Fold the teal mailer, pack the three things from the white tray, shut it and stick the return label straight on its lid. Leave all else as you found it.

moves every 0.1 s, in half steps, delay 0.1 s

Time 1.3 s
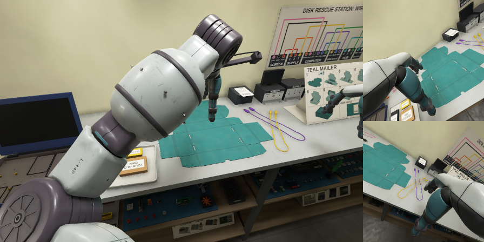C536 R637590373500600499486501599119t521486652i530630654m506630655e742581313 L519575378500600500513500401119t522514652i530370654m506370654e446574285

hold
B501503504
B504510513
B507517524
B509521530
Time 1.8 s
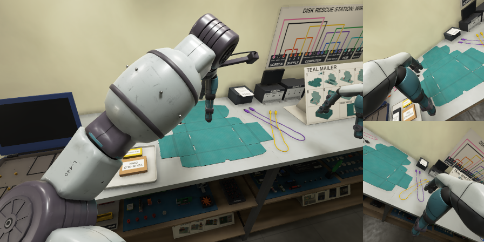C536 R632590374500600500484500599119t521486652i530630654m506630655e739581316 L514574377499600500515500401119t522514652i530370654m506370654e443573283

B508519527
B505512515
hold
hold
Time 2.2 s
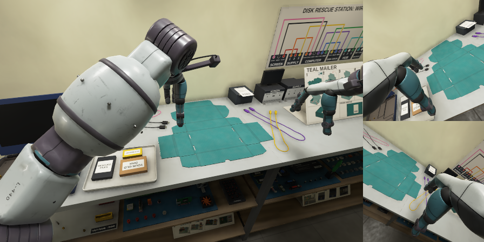C536 R611590377501600499478501598119t521486652i530630654m506630655e722581327 L493576373501600500521500402119t522514652i530370654m506370654e430574274

hold
hold
hold
hold
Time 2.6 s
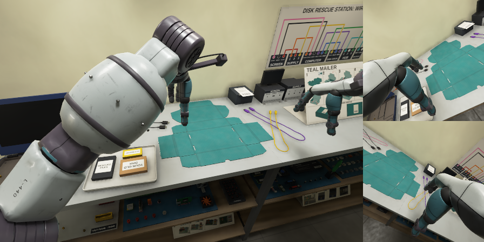C536 R614590377500600499478501598119t521486652i530630654m506630655e723581326 L496575373500600500521500402119t522514652i530370654m506370654e431573274

hold
hold
hold
hold
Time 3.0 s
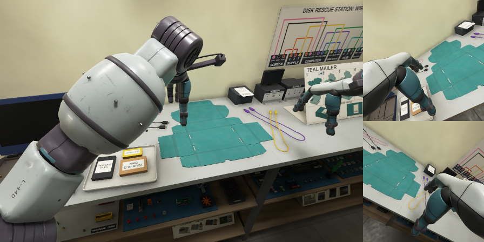C536 R614590377500600499478501598119t521486652i530630654m506630655e723581327 L496575373500600500521500402119t522514652i530370654m506370654e430574274

E500504
E500520
E500540
E500553
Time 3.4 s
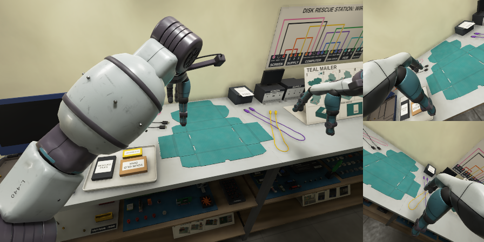C536 R613590377500600499478501598119t521486652i530630654m506630655e723581327 L496575373500600500521500402119t522514652i530370654m506370654e430574274

E500545
hold
hold
hold
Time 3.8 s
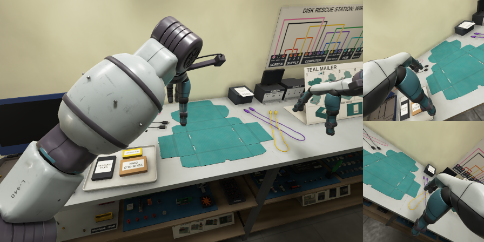C536 R613590377500600499478501598119t521486652i530630654m506630655e723581327 L496575373500600500521500402119t522514652i530370654m506370654e430574274

hold
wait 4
R494502498499500504500
R488504497496500507500
R481506495493500511500e500498500
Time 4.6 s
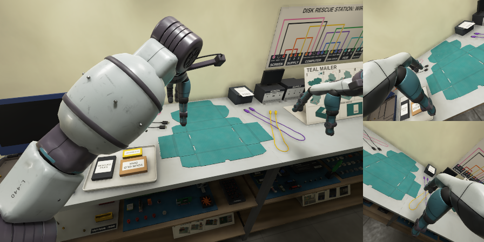C536 R613590377499600499478501598119t521486652i530630654m506630655e723582327 L496575373500600500521500402119t522514652i530370654m506370654e430573274

R474510491490502514500e500496500
R466510489486504519500e500496500
R459510485481504524500e500498500
R451508482478504529500e502498499
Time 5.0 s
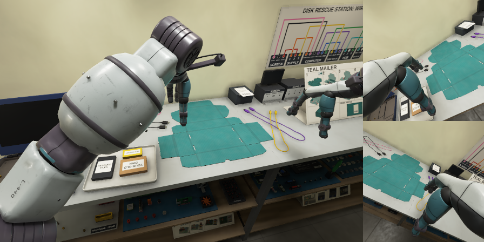C536 R606592375488599491480507598119t521486652i530630654m506630655e723581327 L496575373500600500521500402119t522514652i530370654m506370654e430573274

R446508479474506534500e501498498
R442506476469510537500e502504499
R439500473464512540500e502502499
R433494471459514543500e505502497
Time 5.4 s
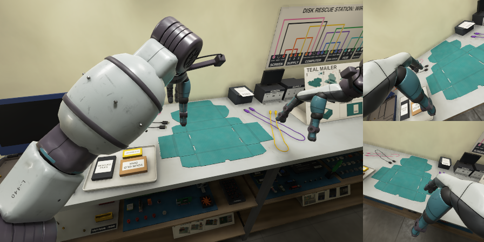C536 R594593369465590473482521596119t521486652i530630654m506630655e723581327 L496575373500600500521500402119t522514652i530370654m506370654e430574274

R433484473454518547500e501496496
R434476476448522548500e503500497
R436468483441526550500e503502497
R437462489434530550500e505504497
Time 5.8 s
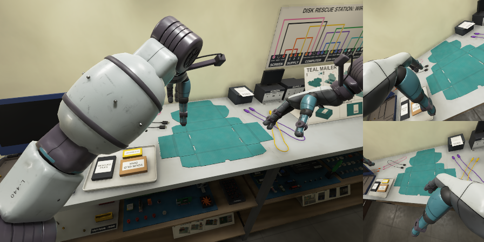C536 R578588363436561454483547587119t521486652i530630654m506630654e722581327 L496575373500600500521500402119t522514652i530370654m506370654e430573274

R443452503428534551500e503498497
R450444515422536551500e503498497
R460440533415540551500e503502497
R469442552409542552500e503500497
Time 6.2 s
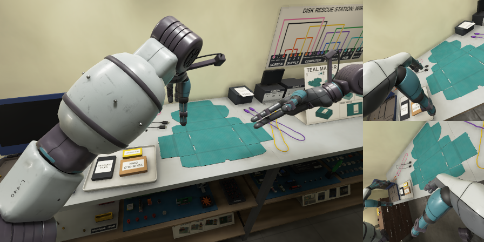C536 R566576364411509454478579557119t521486652i530630654m506630654e722580327 L496575373500600500521500402119t522514652i530370654m506370654e430573274

R480446571403544550500e503500497
R496454590399546549500e503500497
R509468604398546549500e503502497
R514474587395540550500e505510495
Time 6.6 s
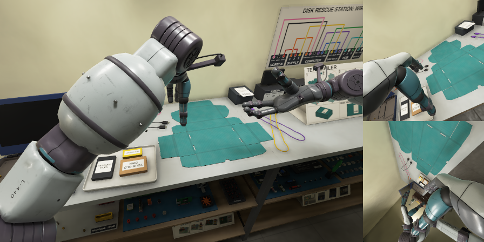C536 R562563381409459496458591506119t521486652i530630654m506630654e723580327 L496575373500600500521500402119t522514652i530370654m506370654e430573274

R507478541393530551500
R502486509393520551500
R504478516398520553500
R511484534401524550500
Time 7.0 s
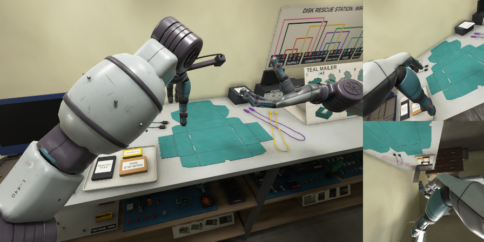C536 R564558392431449551428556458119t521486652i530630654m506630654e723583326 L496575373500600500521500402119t522514652i530370654m506370654e430574274

R515498544404526546500
R518518542405526543500
R517536536406526539500
R517552528407528537500e492506508
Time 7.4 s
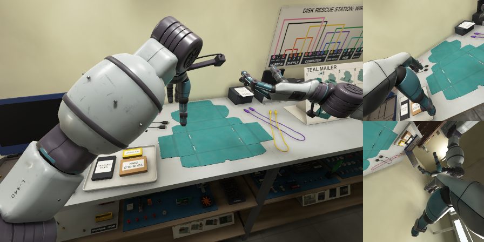C536 R568560402457480588411497455119t521486652i530630654m506630654e722584327 L496575373500600500521500402119t522514652i530370654m506370654e430574274

R517566515408528533500
R516578502411528530500
R517582490414528526500
R518588478416530520500
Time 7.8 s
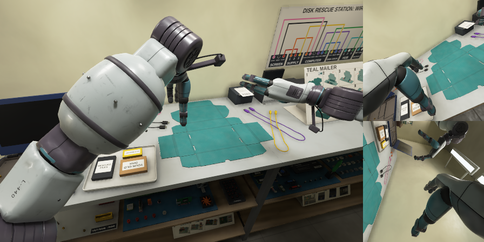C536 R572576405474533591410457490119t521486652i530630654m506630654e720585329 L496575373500600500521500402119t522514652i530370654m506370654e430574274

R519588468419530515500e494494507
R522570473428534513500e491486510
R527540491438540514500e486476515
R531518507446544514500e481470518
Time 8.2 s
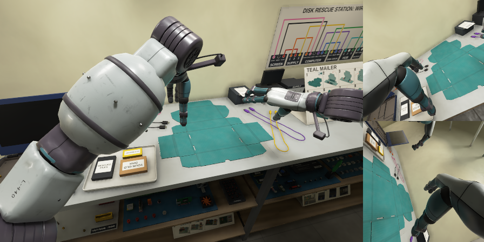C536 R577594399485574565419453535119t521486652i530630654m506630654e719585330 L496575373500600500521500402119t522514652i530370654m506370654e430574274

R530508510451544513500e481468518
R531504507458542511500e484468514
R531502500462540508500e482468514
R528500497467538508500e482474514
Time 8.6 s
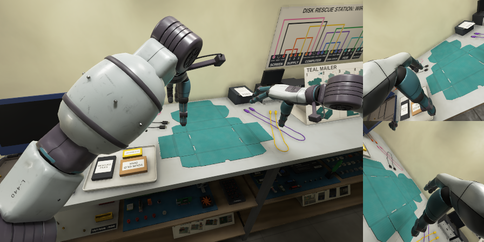C536 R584597400494591540440464571119t521486652i530630654m506630654e716579333 L495575373500600500521500402119t522514652i530370654m506370654e430573274

R524498494469534506500e487476511
R522496494474532505500e485476510
R521494493479530502500e485478510
R519494493481526501500e485482510
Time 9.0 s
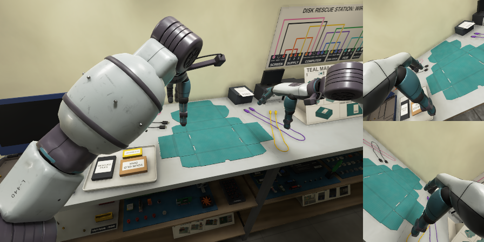C536 R590597397496598521461479590119t521486652i530630654m506630654e714574335 L496575373500600500521500402119t522514652i530370654m506370654e430573274

R515494492485522502500e492486506
R512496493487518501500e495488505
R510496494490514499500e490486506
R507498496492510498500e497492503
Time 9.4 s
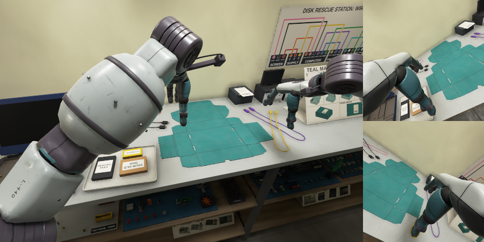C536 R593596395497599511475489596119t521486652i530630654m506630654e712572336 L496575373500600500521500402119t522514652i530370654m506370654e430574274

R505498497
R502500499498502499500
hold
hold
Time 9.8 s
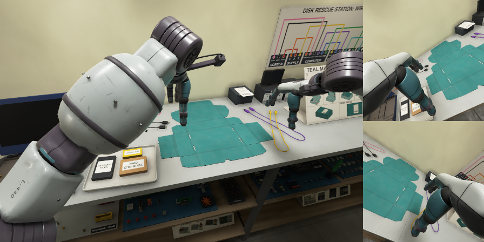C536 R594596395498600508479492597119t521486652i530630654m506630654e711570337 L496575373500600500521500402119t522514652i530370654m506370654e430573274

hold
Ri498500500m500484500
Ri495500500m500453489
Ri493500499m502432461
Ri494500499m503444442
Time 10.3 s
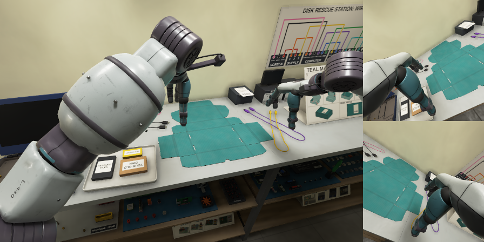C536 R594596395498600508479492597106t521486652i526629653m506596649e711570337 L496575373500600500521500402119t522514652i530370654m506370654e430573274

Rm503472452
hold
Rm500499493
hold
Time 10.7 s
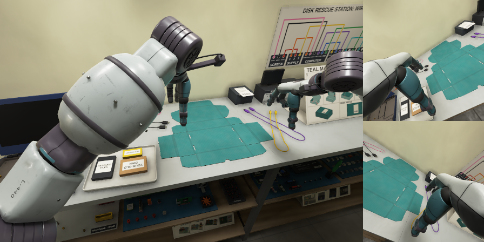C536 R594596395498600508479492597085t522486652i522629653m508554594e711570337 L496575373500600500521500402119t522514652i530370654m506370654e430573274

hold
Li499500500m500503500
Li497500500m500524497
Li494500500m501558479
Li493500499m502568450
Lm502547445
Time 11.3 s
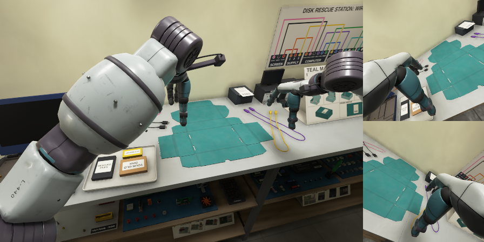C536 R594596395498600508479492597085t522486652i522629653m509554593e711570337 L496575373500600500521500402109t522514652i527370653m506399650e430573274

Lm502518462
hold
Lm500501495
Lm500500498
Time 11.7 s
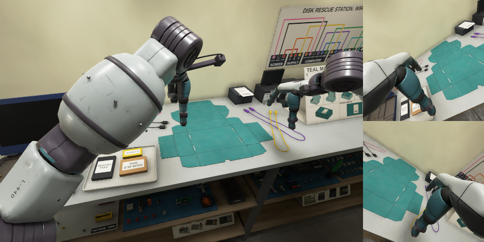C536 R594596395498600508479492597085t522486652i522629653m509554593e711570337 L496575373500600500521500402083t522514652i522374654m509446595e430573274

R499500502500498500500t500502500i500491502 L501502502500502500500t500499500i500502500
R502504509502490501500t500505501i500488502 L507512512500510500500t500495501i500506500
R503510518501480502500t500508501i500486501 L516524523500520500500t500492501i500508500
R506514524501470502500t500509501i500488500 L523534535500530500500t500490501i500508499
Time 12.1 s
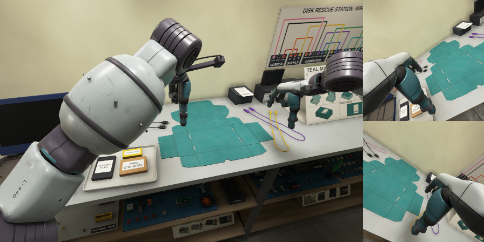C536 R594597396498600509474491596077t522490652i522619654m509554593e711571336 L496576375500600500517500401077t522511653i522380655m508446593e430574274

R507516529501464502500t500510500i500489500 L528538543498538499500t499490500i499503499
R506516531501462504500t499511500i499490498e526516480 L530542543498540499500t499494500i499504500
R506518531501462504500t500511500i500490493e524514482 L528542543500540500500t500495500
R507516529501462504500t500511500i502490487 L526540540500540500500i500504500
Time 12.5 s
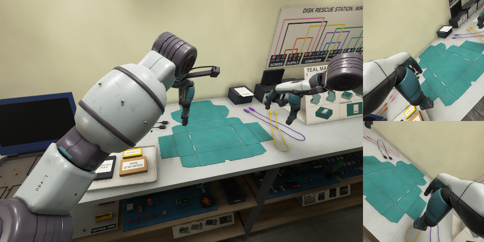C536 R595600402494599508451490587056t521503653i521604653m509554593e716574333 L502585383499600499490499400063t521500653i521387654m508446593e433579279

R507514529501460504500t501510497i503491484 L526538540500540500500t501492501i501508501m500500498
R507516529503460505500t501510490i501496492 L526540540500540500500t500498500i501500500m500500499e518520526
R505518528501462504500t502511483i501496494 L528540541501540498500i500498500m500500501
R505516528501462504500t502509483 L526540540501538498500m500500501
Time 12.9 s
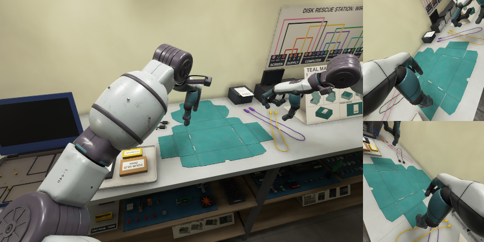C536 R596603407490599508429487570037t523517647i524594638m509554593e718578331 L508592391498600499462498407056t522495654i522391655m509446592e437584284

R505514528501462504500t501504490 L526540540500538500500
R505516528501462504500t500502498i500501500 L526540540500540500500
R505516528501462504500t499502501i500498499m500500499e484516512 L528538541500540500500
R507516529501460502500t500500499i500499500m500501500 L528540541498540499500
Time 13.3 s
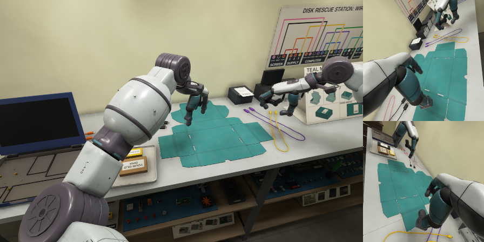C536 R596606413486599505414485548029t524524635i525592635m509554593e717582332 L513600400498600499437498422058t522496653i521389655m508446593e442588292

R505514528501460502500t500499500m500501500 L526540540498540499500
R505516528501462502500t500502499i500497499m500500499 L528540543500540500500
R504514530501462502500t500501499i500501500m500499500 L528540543500538500500
R506516531501462502500i500501500 L530544541499538502500e553506550
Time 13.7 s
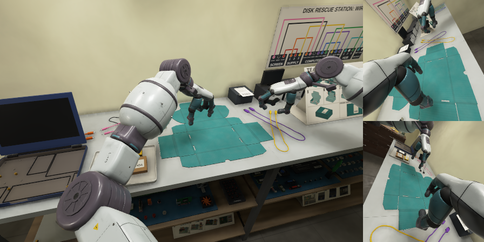C536 R597609419483598502404483522027t524525634i525589635m509555592e711586337 L519609409498600499418498443058t522496653i521389655m508446593e452592302

R504518530501462502500m500500501 L528550541499538502500
R504524530501462502500e448510531 L525566538499534502500
R504532530501462502500 L519580530500526500500
R505554528501466502500 L512588518500514500500
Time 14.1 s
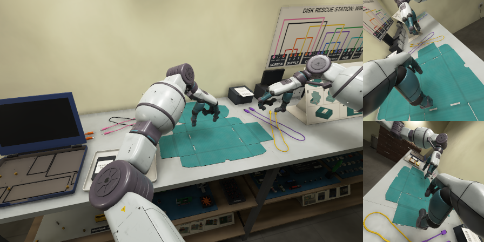C536 R599614425480598498402480495027t524525633i525591635m509554593e701589343 L524621417497600499406497466058t522496653i521389655m508446593e463595311

R502576523502472501500 L505586505
R501584513501484498500e473530507 L500572500
R499572504e489524501 L501556498
R502542501e499516498 L501540498
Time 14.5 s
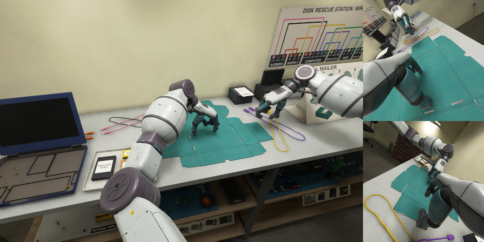C536 R599629429479598495405479479027t524525633i525591635m509554593e692595347 L525637418497600499405497470058t522496653i521389655m508446593e467603312

Re501506498 L501532498
L498532499
Li501498500
L499530502
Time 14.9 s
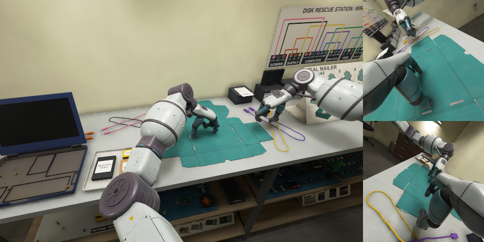C536 R599631428480598496404479479027t524525633i525591635m509554593e692597347 L525639418500600501405500469058t522496653i520389654m508446593e466606311

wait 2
R499504504 Lt499499500
R498506506 Li502498501
R500508508
L499530502496502507500i502497501
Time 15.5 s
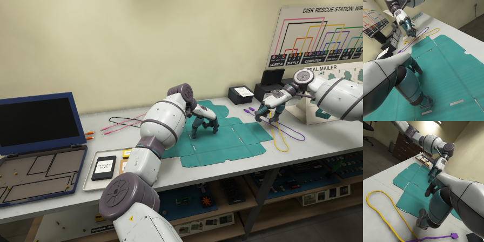C536 R599632428480598496404480479027t524525633i525591635m509554593e692597347 L525639418500600501405500469059t522496653i521389654m508446593e466606311

hold
L502530501t499499500
hold
R499510504
R502532507 L502534501i502496500
